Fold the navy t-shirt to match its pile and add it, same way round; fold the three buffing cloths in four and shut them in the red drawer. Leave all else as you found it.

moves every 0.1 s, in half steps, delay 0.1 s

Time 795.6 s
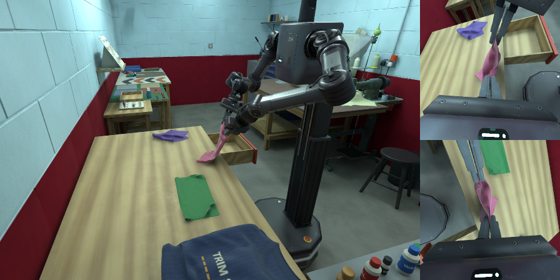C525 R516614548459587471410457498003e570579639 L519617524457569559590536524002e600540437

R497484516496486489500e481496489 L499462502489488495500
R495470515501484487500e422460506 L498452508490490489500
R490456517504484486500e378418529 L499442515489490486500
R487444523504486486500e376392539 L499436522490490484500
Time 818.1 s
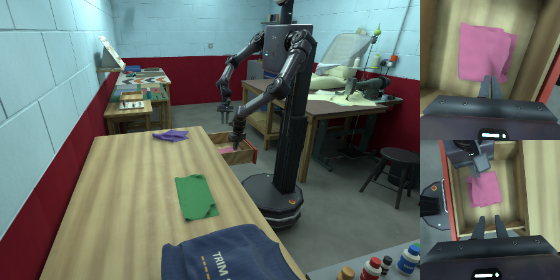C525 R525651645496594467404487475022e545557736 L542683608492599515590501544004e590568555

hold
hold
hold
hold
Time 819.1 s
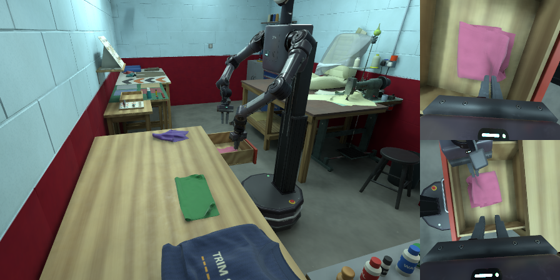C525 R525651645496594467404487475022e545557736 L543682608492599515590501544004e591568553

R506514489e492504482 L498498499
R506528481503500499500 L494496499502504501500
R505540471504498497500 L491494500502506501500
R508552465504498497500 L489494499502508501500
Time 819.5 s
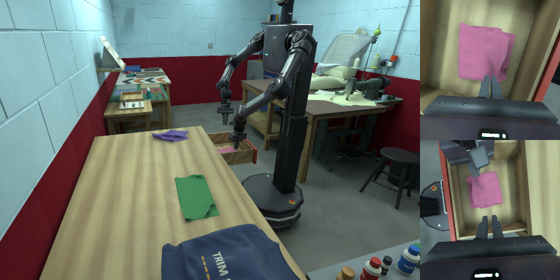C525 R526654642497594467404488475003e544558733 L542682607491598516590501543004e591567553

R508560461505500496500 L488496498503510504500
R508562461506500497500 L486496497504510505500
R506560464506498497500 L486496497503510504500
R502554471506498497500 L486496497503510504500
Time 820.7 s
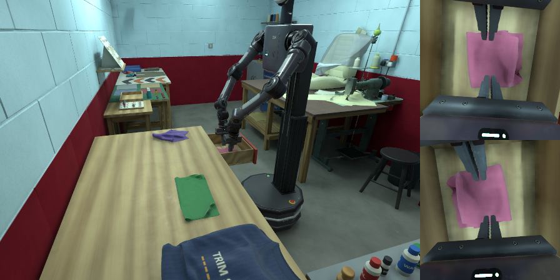C525 R524687628504597476404497473004e547571696 L533687606490597522596503528004e586568559

R496518498 L498520499
R496512498 L496512498
R496506500 L495506497
R492502498 L490502497
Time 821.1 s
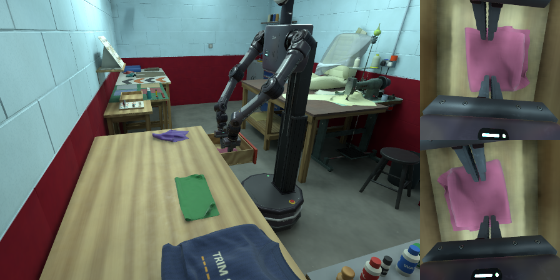C525 R522692627504597476404497473004e549572690 L532692605490597522596504528004e585570565

R488498498 L484500496
R486496497 L481498497
R488498498 L484496496
R489498496 L486496497
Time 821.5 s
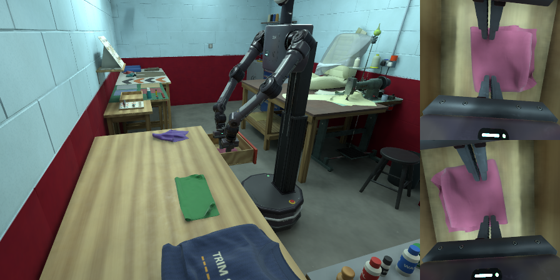C525 R519692627504597476404497473004e549571685 L528693604490597522596504528004e582570568

R489494499 L487496495
R494482499 L490484497
R496470500 L495472497
R496460503497500501500 L498462499501500503500e499482461
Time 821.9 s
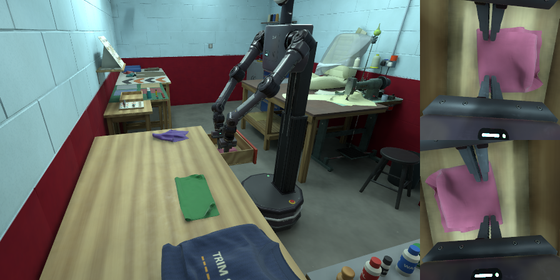C525 R517691625504597476404497473004e549570683 L525691604490597522596504528004e581569569

R500454504495500502500 L502454501504500505500
R501450507494500503500 L505450496505500507500
R501446510491500504500 L504446493505500507500
R502444517489500503500e486482572 L505444487507500508500
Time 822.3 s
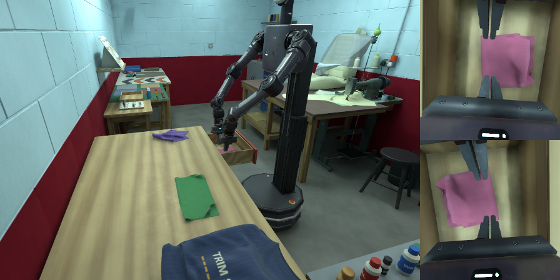C525 R516682626503596473404495473004e544569697 L525682603487596524596506528004e583565557

R503442524489502503500e486478572 L506442485507498508500
R502438526489500503500e493478571 L510438482507498508500
R502438529490500501500e497478567 L511438481507500508500
R503446527492500502500 L512446479505500507500
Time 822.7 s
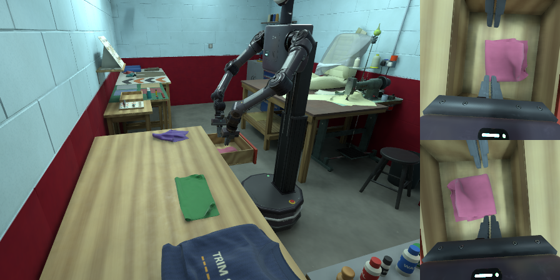C525 R516669631500594465404490474004e542565714 L526669600480594529595511529004e590559544

R505456523494500503500 L511454483504500505500
R504468518 L509468489
R500480512497500501500 L506482494502500501500
R500490504 L503492499
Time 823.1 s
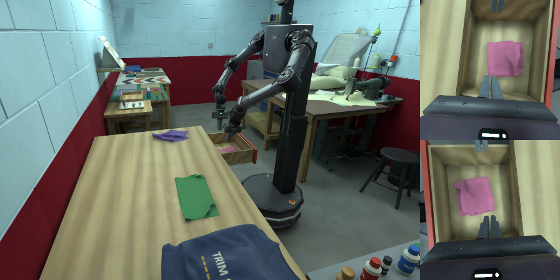C525 R516659636498592461404487475004e543561726 L528659596477592531594514530004e595554536

hold
L502498501
hold
hold
hold
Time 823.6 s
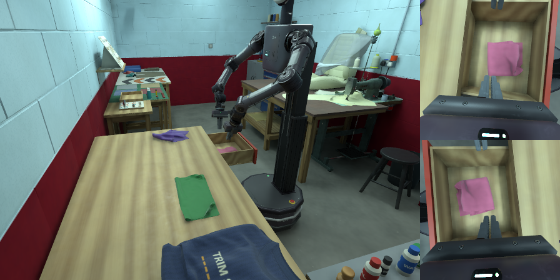C525 R516658636498592460404487475004e543560727 L528658595477592532594514530004e596554536

R505506496503500499500 L502506505498500499500
R509514489505498498500 L503514511497498496500
R514526475511494497500 L505528521493496492500
R516538467514492496500 L505540528491494488500
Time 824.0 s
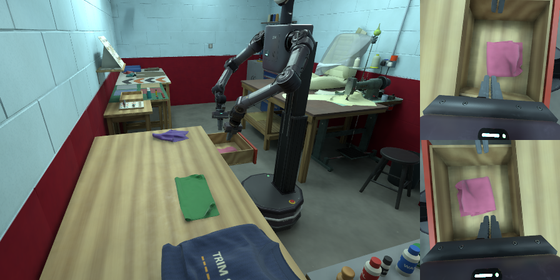C525 R517661635499593463404489473004e542561724 L528661597478593530594512531004e595555537

R518548464518492496500 L507550529487492486500
R516552470521492495500 L509556525486492483500
R517554477519492494500 L512556520488492484500
R516558488518492496500 L515556515487494486500e465522563
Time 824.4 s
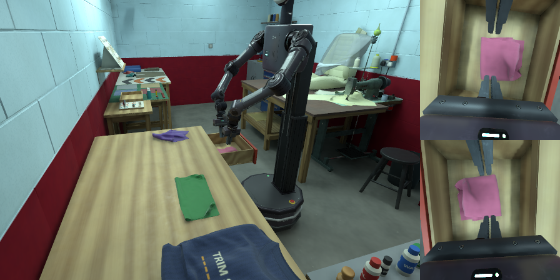C525 R521672627505597476406496466004e541565706 L529672603488597521593504535004e588561548

R513558498513494498500 L516558509491496491500
R510558503 L511556504
R509558505502500501500 L514554503
R508552502 L511548504
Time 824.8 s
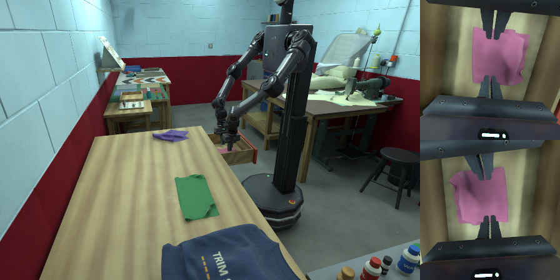C525 R523685626508598484407501463004e545568690 L532685604493598516593501538004e583566559

R505536503 L508536502
R505522503 L506522501
R503510504 L502508501
hold
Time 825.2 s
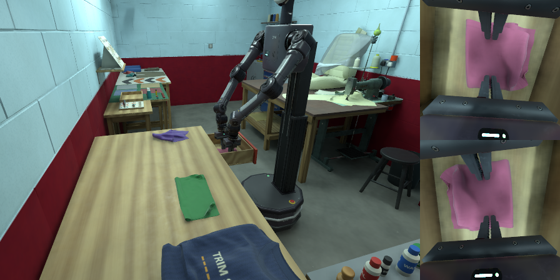C525 R524693626507598484407501463004e550570680 L533693605493598516593501538004e584570566

L502498501
hold
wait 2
R504494502
R503494504
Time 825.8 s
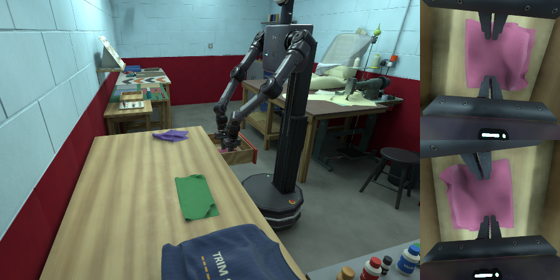C525 R524693626507598484407501463004e551571679 L533693605493598516593501538004e584570566

hold
hold
hold
hold
R502498501
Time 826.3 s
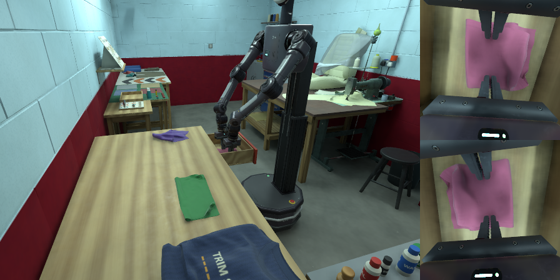C525 R524693627507598484407501463004e550571680 L533693605493598516593501538004e584570566

L502500501
R504500502
hold
R504498500
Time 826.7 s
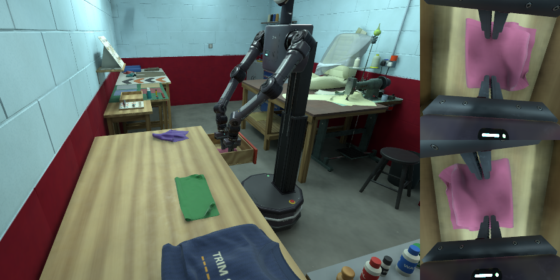C525 R524693627507598484407501463004e551571679 L533693605493598516593501538004e584570567

R504498502
R504500502 L501500503
hold
hold
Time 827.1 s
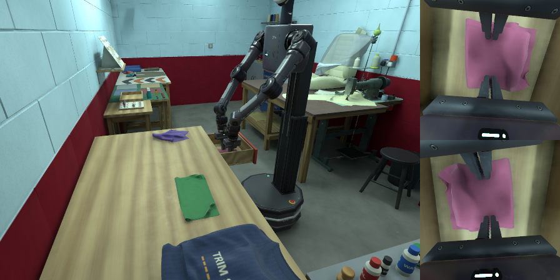C525 R524694626507598484407501463004e551571678 L533693605493598516593501538004e584570567

R503498504
hold
hold
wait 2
R504498502
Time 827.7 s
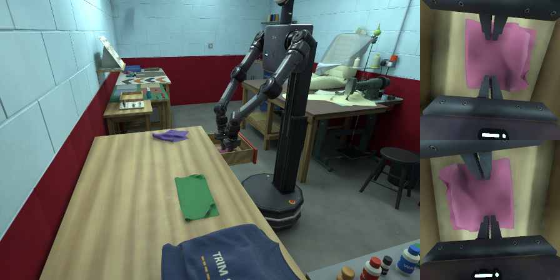C525 R524694626507598484407501463004e552571678 L533693605493598516593501538004e584570567

L502500501
R504498500
R502498501
R504500502
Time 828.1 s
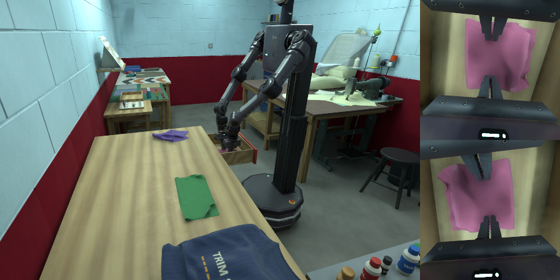C525 R524694626507598484407501463004e552571677 L533694605493598516593501538004e583570567

L502500501
R504498502
R499498502 L500500500499500502500
R496498500498500504500 L492500498498500504500
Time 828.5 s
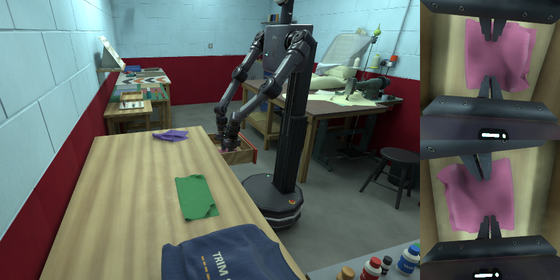C525 R524695626507598484407501463004e553570674 L533694605493598516593501538004e583570568

R494498499499500506500 L489498496500500504500
R492500502499500506500 L488498498499500506500
R494498499497500505500 L489498496497500505500
R493498501499500506500 L489500496497500505500
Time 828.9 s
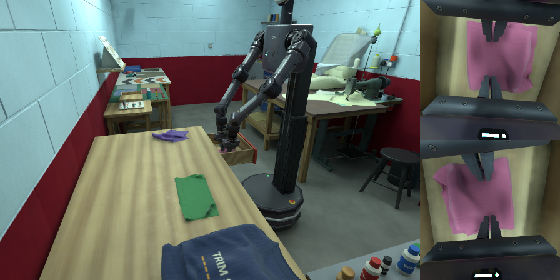C525 R522696625504598483407497463004e554570672 L530694604489598515593505538004e583570568

R490498501499500506500 L486500497499500506500
R491496500497500505500 L488500498499500506500
R493496501498500504500 L490500497
hold
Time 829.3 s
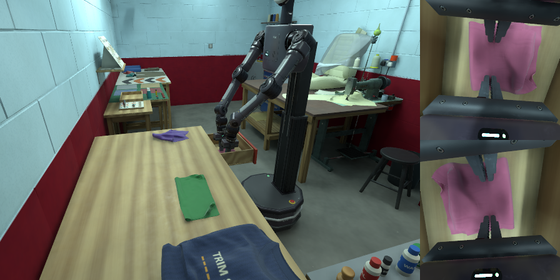C525 R519695625500598482408493462004e553571674 L527694603485598514592509538004e583571569

hold
hold
R504492505 L504490502
R507482504 L504482502
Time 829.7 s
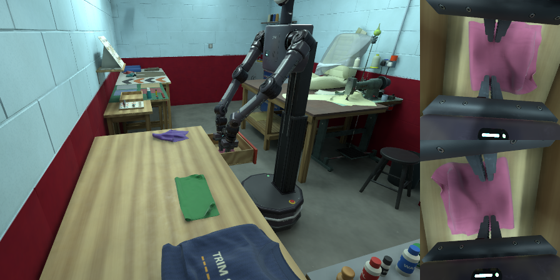C525 R519695624500598482408493462004e554570673 L527694603485598514592509538004e583571569

R509466505 L504468502
R511450506 L508452502
R513438509496506500500 L510438499501506503500
R515428510490512501500 L513432493504510505500
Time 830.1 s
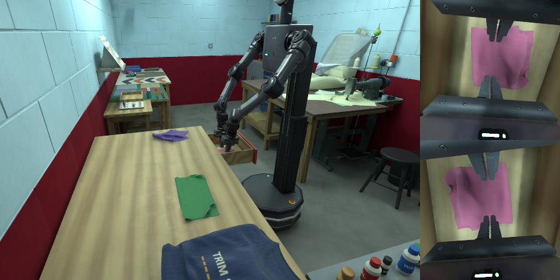C525 R520687625499598482407493463004e547570688 L528686603485598514592509537004e584568562

R514424517490512501500 L514428487507512504500
R510424519488512500500 L514428483507512504500
R501426519488508500500 L509430480506508506500e517460443
R494430519491504500500 L504432477506502506500
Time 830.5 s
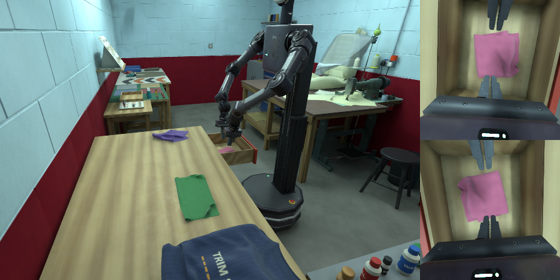C525 R522671629496597474404489473004e544568709 L531670600482596520595511529004e589561547

R485432519493502501500 L498432474506500506500
R481432522492500502500e488468546 L494434469505500507500
R474432522490500501500e487464545 L489434466505500507500
R472436526490500501500 L487436465506500506500
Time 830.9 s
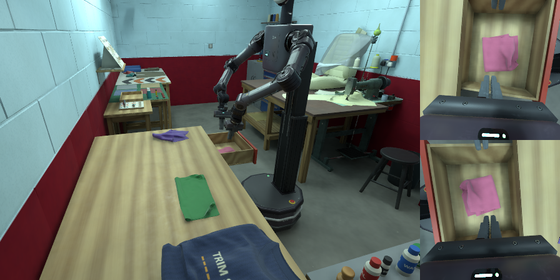C525 R518656634495595468404486475004e542562722 L530656594477595523594515530004e594553536

R470444522492500502500 L486444467506500506500
R472456519495500502500 L488456473504500505500
R480470512 L490470481
R487480507497500501500 L493482487502500501500
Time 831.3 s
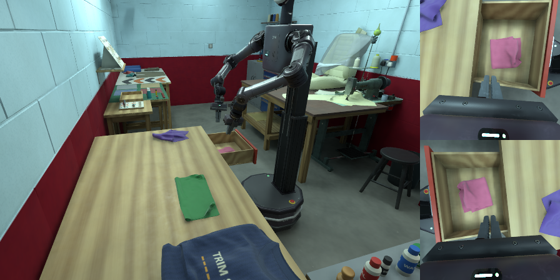C525 R512645638493593463404484476004e541556731 L526644587474593527594518530004e599546529

R494492506
hold
hold
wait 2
L502498501
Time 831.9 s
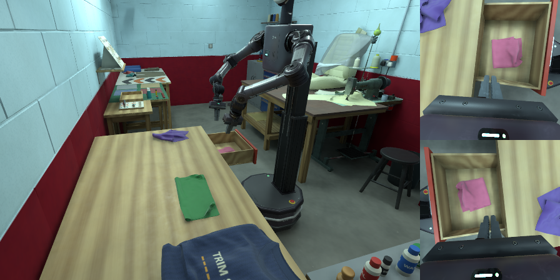C525 R510643639493592463404483476004e541554732 L526643586474593527594518530004e600545529

R503500499
hold
R503500499 L504498502
hold
hold
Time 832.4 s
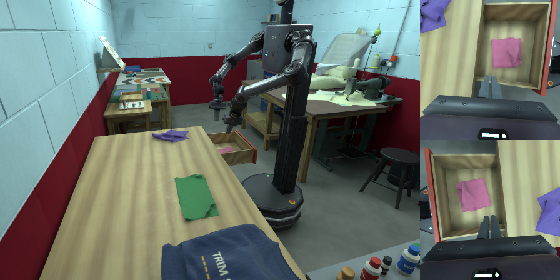C525 R511643638493592463404483476004e541554732 L526643586474593527594518530004e600545529

hold
B505497500
B514491500
B523485500
B531480500
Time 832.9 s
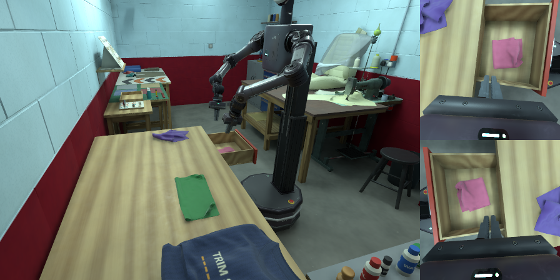C525 R509643639493593463405483476004e538555732 L524643586473592527594518530004e597545529

B538476499
B543473499
B544472500
L504498500 B543473500
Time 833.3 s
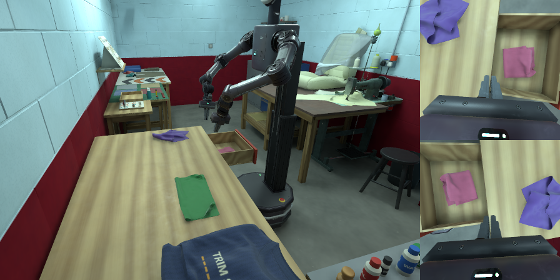C525 R489644645493592463404483476004e520555738 L504643592474593527594517530004e578545535

B540474500
B536477500
B530481500
B521487500
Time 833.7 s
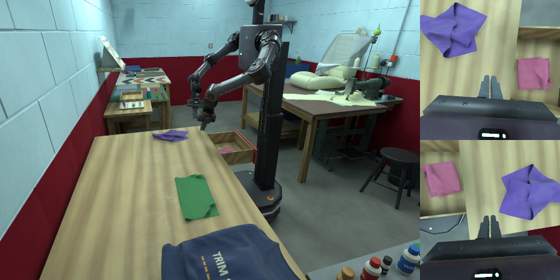C525 R469643651493592462404483476004e499554744 L484643598474593527594517530004e558545541

B512492500
hold
hold
hold
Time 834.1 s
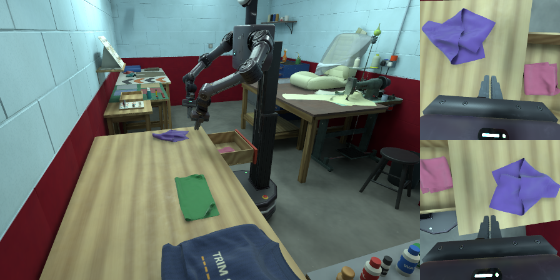C525 R461644653493592462404483476004e492554747 L476643601474593527594517530004e551545543

hold
hold
hold
hold
